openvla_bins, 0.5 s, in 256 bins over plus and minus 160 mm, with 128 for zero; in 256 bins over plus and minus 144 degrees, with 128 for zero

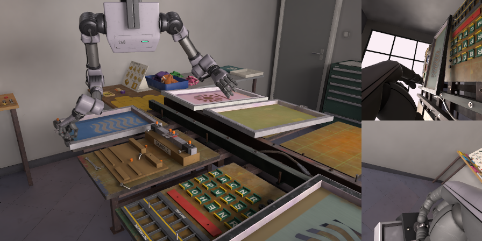R -586 95 1489, 1 93 37, -100 -2 8, 1, tips 15 35 108, 22 56 110, 5 45 63, -12 43 56, -28 40 51. L 237 -128 1383, 62 79 1, 13 -11 99, 96, tips 15 12 123, 26 -105 124, 5 -106 125, -16 -106 122, -40 -102 103. Base. Camera 668, 0 -93 -36

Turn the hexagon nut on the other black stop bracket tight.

126 129 125 128 77 108 16 128 126 128 128 130 128 128 128 128 128 128 128 128 128 128 128 128 128 128 128 128 255 128 128 128 128 128 128 128 128 128 128 128 128 128 128 128 128 128 128
